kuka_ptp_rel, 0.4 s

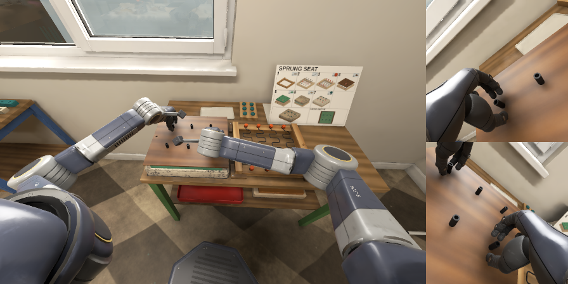R joints 0 70 -86 86 26 -82 79, 505 110 100, 13 2 -99, 98 15 13, 32, tips 15 24 124, 23 70 125, 6 70 125, -10 40 66, -22 39 59. L joints 60 67 -84 91 38 -61 44, 595 305 101, 12 2 -99, -98 -15 -12, 32, tips 15 -23 124, 23 -70 126, 6 -71 125, -10 -40 66, -22 -39 59. Torso joints 515. Base. Head 11 50. Camera 109 17 612, 63 12 -77, 19 -98 0

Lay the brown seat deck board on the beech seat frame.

R: GRIP(18.1)
R: SET_thumb({thumb_x -0.1, thumb_y 7.3, thumb_z -0.2})
R: SET_index({index_x 0.0, index_y -7.0, index_z 0.1})
R: SET_middle({middle_x 0.0, middle_y -8.8, middle_z 0.0})
L: GRIP(17.5)
L: SET_thumb({thumb_x 0.0, thumb_y -7.6, thumb_z 0.0})
L: SET_index({index_x 0.0, index_y 9.7, index_z 0.1})
L: SET_middle({middle_x -0.4, middle_y 8.7, middle_z 0.1})
